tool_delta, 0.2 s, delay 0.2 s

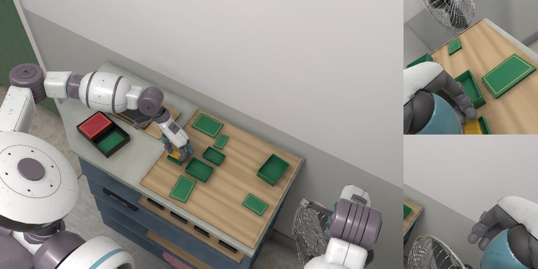R 372 950 419, 0 100 0, 61 0 79, 76, tips 22 10 153, 30 107 155, 6 106 155. L -62 1347 867, 0 100 0, -86 0 51, 34, tips 21 -31 153, 30 -84 154, 5 -88 155. Base. Camera 2267, 2 81 58, 100 -3 0

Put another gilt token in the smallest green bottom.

R500500500500500500501t500500500i500500500m500500500 L502501517500500499485t501488497i500507498m500506499 B500500500
